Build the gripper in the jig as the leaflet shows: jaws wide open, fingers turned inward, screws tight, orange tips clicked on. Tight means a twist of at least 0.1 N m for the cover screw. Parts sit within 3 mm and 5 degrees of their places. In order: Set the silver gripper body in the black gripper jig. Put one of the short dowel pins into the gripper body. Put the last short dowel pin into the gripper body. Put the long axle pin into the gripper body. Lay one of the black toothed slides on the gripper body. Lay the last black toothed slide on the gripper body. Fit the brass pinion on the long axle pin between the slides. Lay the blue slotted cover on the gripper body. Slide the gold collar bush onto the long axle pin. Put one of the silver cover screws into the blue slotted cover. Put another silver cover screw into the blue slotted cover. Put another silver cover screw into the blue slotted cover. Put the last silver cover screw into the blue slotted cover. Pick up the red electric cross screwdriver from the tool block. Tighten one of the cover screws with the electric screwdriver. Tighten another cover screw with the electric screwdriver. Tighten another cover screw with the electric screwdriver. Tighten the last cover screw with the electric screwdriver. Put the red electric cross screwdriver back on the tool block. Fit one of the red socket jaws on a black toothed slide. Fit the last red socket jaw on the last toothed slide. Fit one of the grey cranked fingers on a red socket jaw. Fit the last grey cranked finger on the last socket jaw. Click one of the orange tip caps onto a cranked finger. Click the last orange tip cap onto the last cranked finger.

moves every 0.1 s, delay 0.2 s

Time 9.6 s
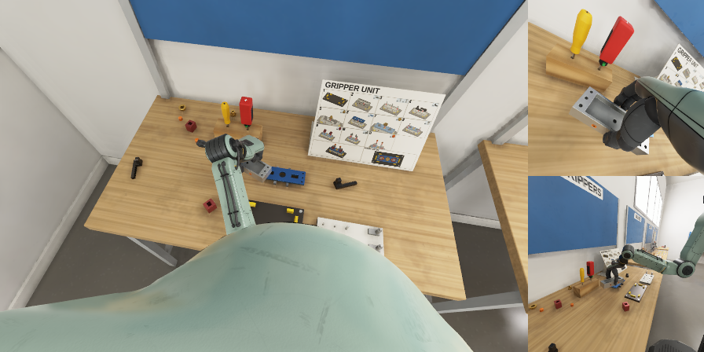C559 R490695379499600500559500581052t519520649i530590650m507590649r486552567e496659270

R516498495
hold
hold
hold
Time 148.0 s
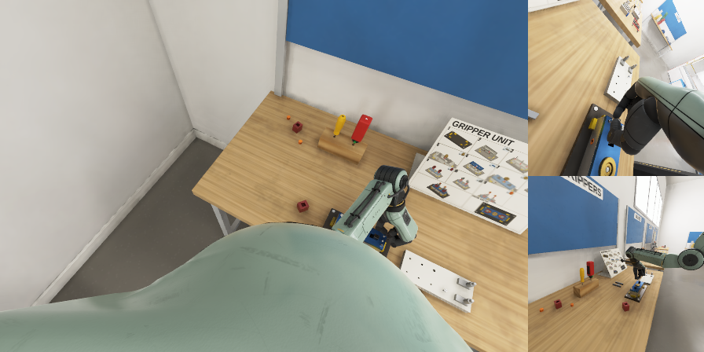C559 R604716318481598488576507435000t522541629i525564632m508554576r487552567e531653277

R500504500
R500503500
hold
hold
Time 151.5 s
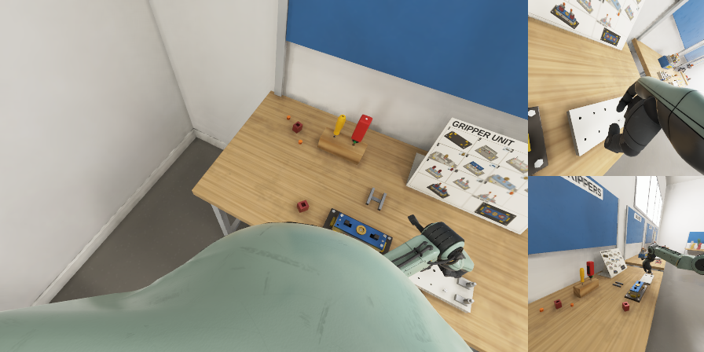C559 R635711288497597478597508522016t522532628i523581631m508553589r487548580e529658256

R523507477500479499500
R517507482500485499500
R512506489501490499500
R507506494501494499500
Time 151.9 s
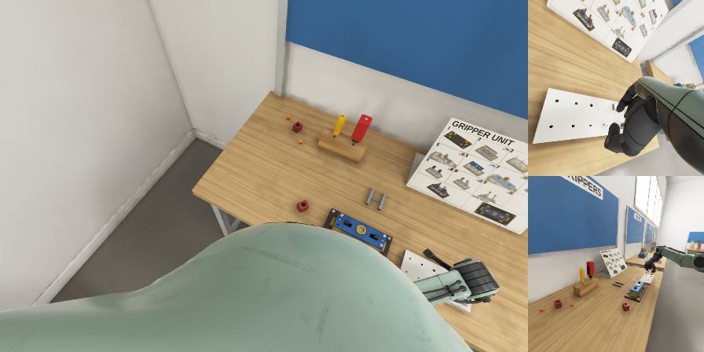C559 R645713278505597478586507551016t522532628i523581631m508553589r487548580e535657253

R502506496500497500500
hold
R501500500
hold
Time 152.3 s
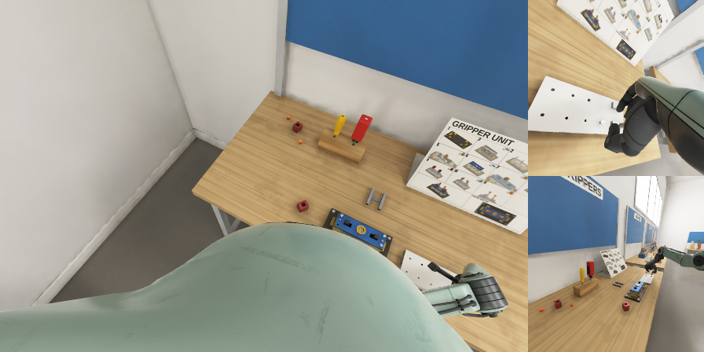C559 R647716276506598479582507556016t522532628i523581631m508553589r487548580e537656252

hold
hold
R500506500t500503500i500496500
R500512500t501505500i501495500
R500516500i501495500
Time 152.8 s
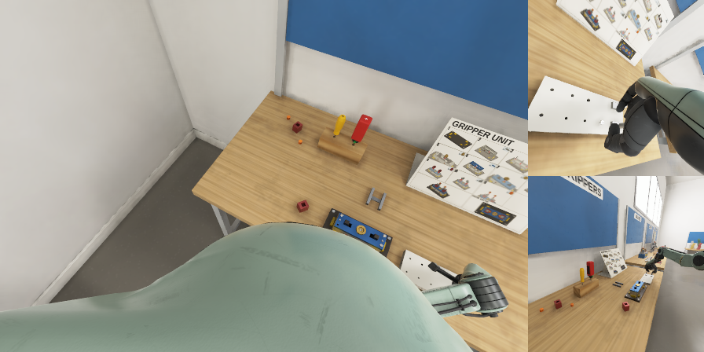C559 R648717276506598479583507556015t522532628i523580631m508553589r487548580e537656252

R500518500t500503500i501495500
R499517500i501495500
R500513500t500501500i501495500
R500508501t500502500i500495500
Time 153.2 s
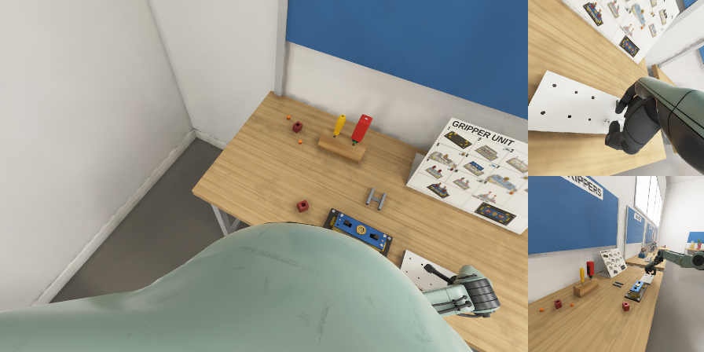C559 R648723276506598479583507556008t522537629i524574631m508553589r487548580e538656252

R500504500t500503500i500495500
R500502500t500503500i500495500
Rt500504500i501495500
Rt500504500i501495500
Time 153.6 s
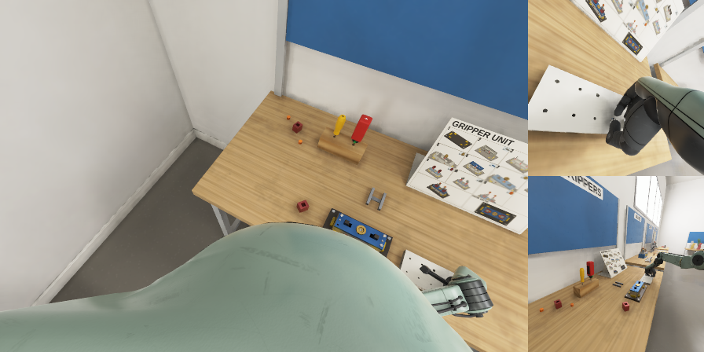C559 R648726276506598479583507556002t522539629i524568631m508553589r487548580e538656252

Rt500504500
Rt500501499i500498498
Rt500504498i500496497m500500498r500500498
Rt501506496i501494495m500499496r500500496
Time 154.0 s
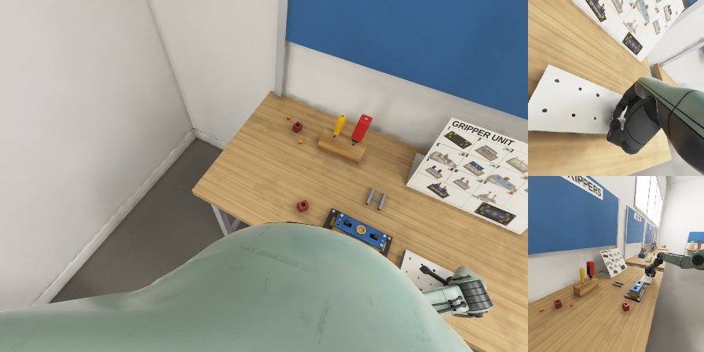C559 R648726276506598479583507556000t522542630i525565632m508553589r487548580e538656252

Rt501507496
Rt501508496i502493496m500500496r500500496
Rm500500496r500500497
Rm500500496r500500497
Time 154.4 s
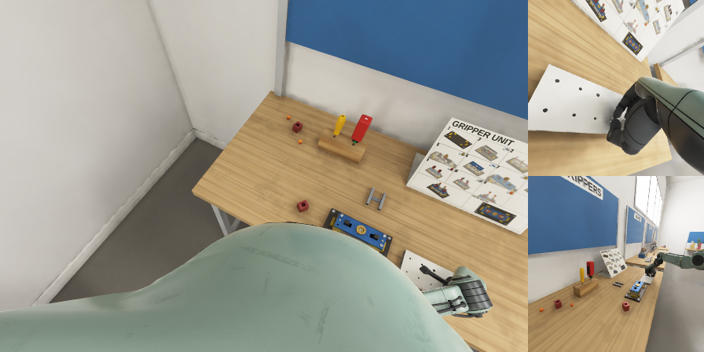C559 R648727276506598479583507556000t522541629i525564631m508552586r487548576e538656252

R500497500m500500496r500501497
R499494500
R498490501m500500496r500501497
R496485503500498500500
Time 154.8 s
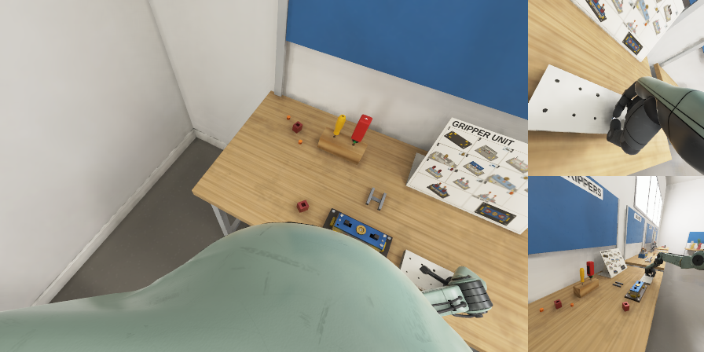C559 R648726276506598479583507556000t522541629i526564631m508552580r487549572e538656252

R486478509500492500500m500501497r500501497
R473475517500485500500
R459477526500479500500
R450481533500474501500m500501499r500502499
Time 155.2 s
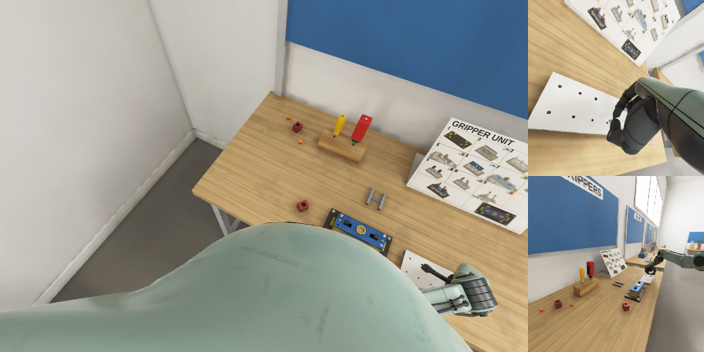C559 R643718279508598480578506563000t522541629i526564631m508553577r487550568e532658251

R446487535500471501500
R445491536500470501500
R445494536500469501500
R445496536500469502500
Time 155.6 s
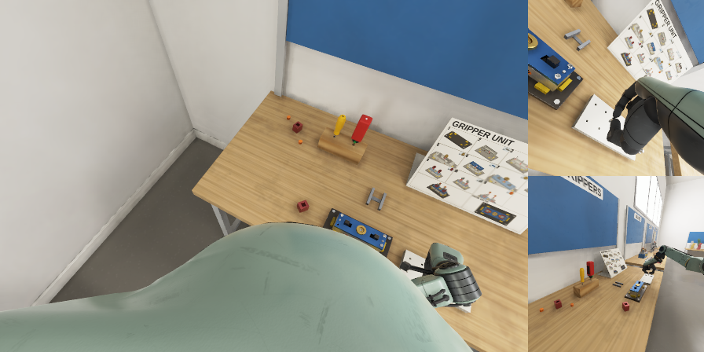C559 R622710293517597484547506588000t522541629i526564631m508554576r487552567e519661250

R444498536500470502500
R444499536501470502500
R444501536501469502500
R445503536501469501500
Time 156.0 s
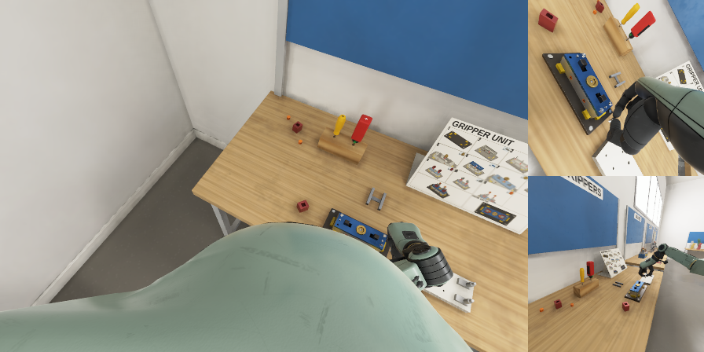C559 R595708312522597494497507600000t522541629i526564631m508554576r487552567e511662249

R449506534500472501500
R454508531500475502500
R464510523501480502500
R476511516501486501500
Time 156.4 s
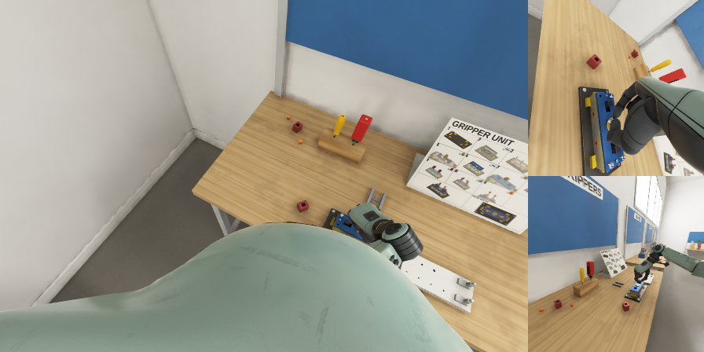C559 R575710325523597501460508591000t522541629i526564631m508554576r487552567e509662250

R487511508501493501500
R496509503
R500506501500499501500
R500502500
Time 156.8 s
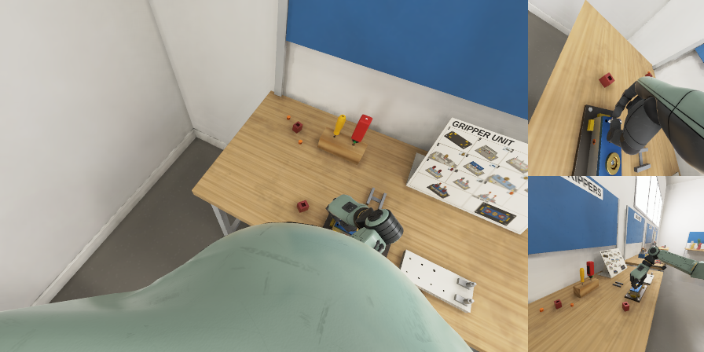C559 R566715331522597506445507583000t522541629i526564631m508554576r487552567e508662251

hold
hold
R500500500
Rt502508496i500493497
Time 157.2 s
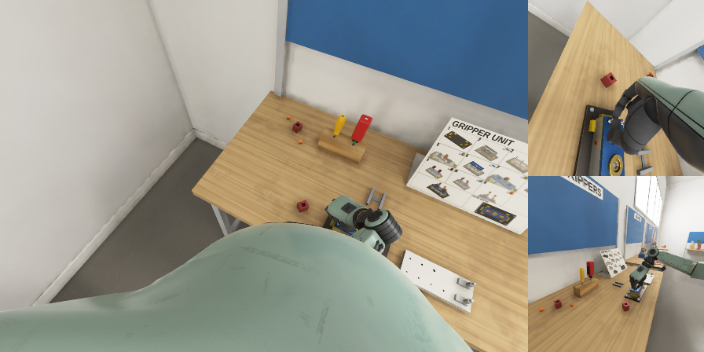C559 R566715331521598506444507583000t522541629i526564631m508554576r487552567e509662251

hold
hold
hold
R500500501
R500502501
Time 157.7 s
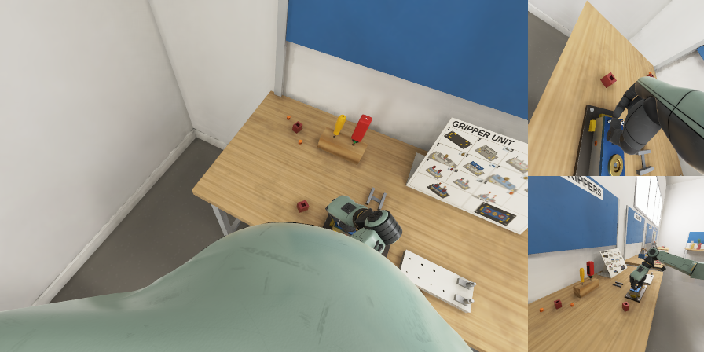C559 R566715331521598506444507583000t523542629i525565632m508554576r487552567e509662251

R500504500
R500505500
R500506499
R501507499
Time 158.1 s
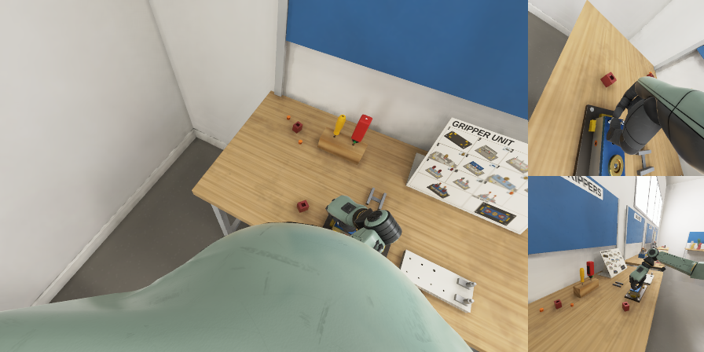C559 R566716332521598506444507583000t523542628i525565632m508554576r487552567e509662251

R501507499
hold
Rt501505499i502491495
hold
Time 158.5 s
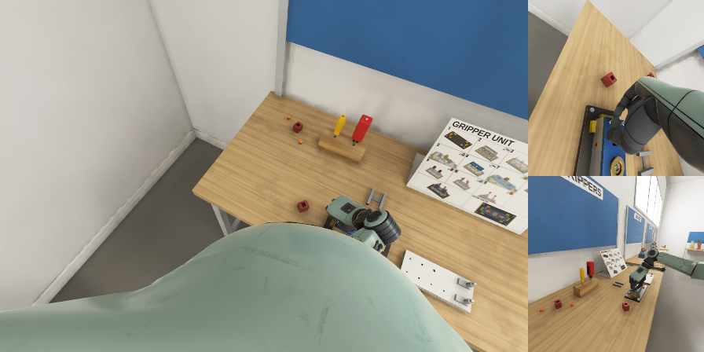C559 R566717332521598506444507583000t523544627i525566632m508554576r487552567e510662251

hold
Rt500501500i501492495
Ri500497498
Rt500499500i499500500
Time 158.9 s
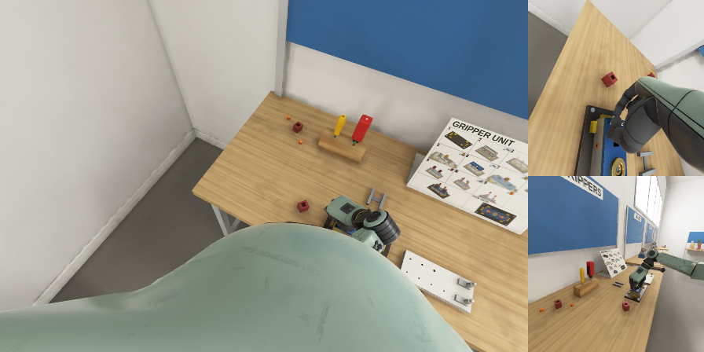C559 R566717332521598506444507583000t523546626i525567633m508554576r487552567e509662251

Ri500501500
Rt500498500
Rt500498500i501500500
Rt500496500i500502499
